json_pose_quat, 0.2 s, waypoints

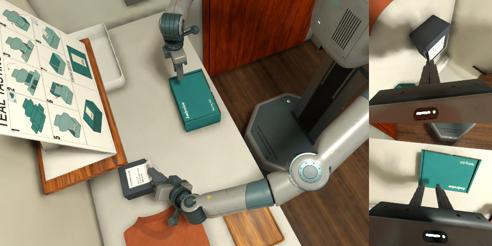R 632 -197 965, 0 0 -100, 6 100 0, 36. L 870 133 900, 35 -79 -50, 76 -6 64, 0. Base. Camera 805 488 1887, -11 -45 -89, -93 36 -7
{"right": {"position": [0.632, -0.197, 0.965], "rotation": [0.001, 0.029, 1.000, -0.001], "gripper": 0.036}, "left": {"position": [0.870, 0.133, 0.900], "rotation": [0.496, 0.724, 0.472, -0.080], "gripper": 0.000}, "base": [0.000, 0.000, 0.000]}

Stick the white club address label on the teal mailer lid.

{"right": {"position": [0.631, -0.197, 0.966]}, "left": {"position": [0.870, 0.133, 0.899], "rotation": [0.495, 0.725, 0.471, -0.080]}}
